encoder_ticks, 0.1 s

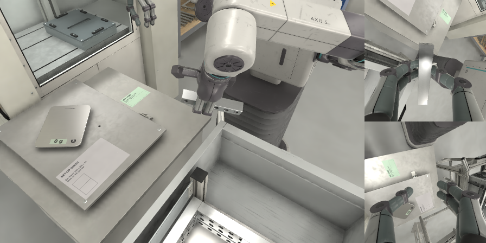R joints 46 128 -13 114 -34 88 111, 401 -349 1123, 7 32 -95, 15 93 32, 48, tips 0 -33 145, 12 31 146, -12 31 146. L joints 137 20 -95 74 144 -95 87, 598 12 1111, -31 -35 -88, -82 -37 44, 17, tips 0 17 144, 12 -17 146, -12 -18 146. Torso joints 135. Camera 1008 244 1529, -56 -40 -73, -58 81 0
2570,3506,1904,3342,1662,3045,3311,48,0,-33,145,12,31,146,-12,31,146,3609,2279,962,2885,3685,962,3032,17,0,17,144,12,-17,146,-12,-18,146,135

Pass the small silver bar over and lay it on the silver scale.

2554,3500,1920,3332,1686,3030,3327,48,0,-33,145,12,32,146,-12,32,146,3565,2269,1022,2911,3689,1025,3160,3,0,-6,133,12,2,138,-12,2,138,135
